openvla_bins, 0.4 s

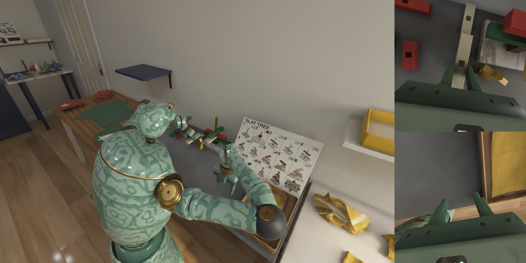R 131 265 847, 1 84 55, 75 36 -55, 59. L -38 48 1273, 33 52 79, 75 35 -55, 27. Base. Camera 789, -1 -84 -55

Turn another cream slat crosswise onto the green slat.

128 128 128 128 128 128 137 132 82 101 128 160 149 53 128 128 128
